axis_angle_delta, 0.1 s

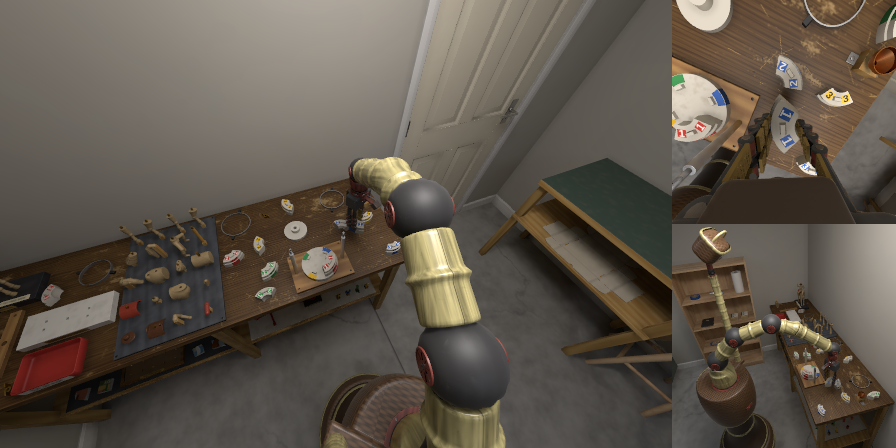R 648 388 955, 0 0 -100, 95 -32 0, 39. Base. Head 23 53. Camera 49 226 1761, 55 23 -80, 39 -92 0

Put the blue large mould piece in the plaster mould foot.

position: -1.4 2.2 0.1; rotation: 0.01 0.01 -1.00 25.5; gripper: 2.7
base: 0.0 0.0 0.0
